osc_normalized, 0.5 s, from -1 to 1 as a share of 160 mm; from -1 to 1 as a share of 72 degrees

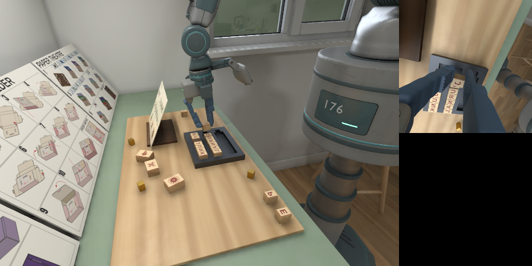R 430 -262 64, -12 4 -99, -94 31 12, 23. Base. Camera 768 242 381, -44 -74 -51, -84 53 -4

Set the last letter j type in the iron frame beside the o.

[0.010, 0.031, -0.082, 0.000, 0.000, 0.000, 0.69, 0.000, 0.000, 0.000]
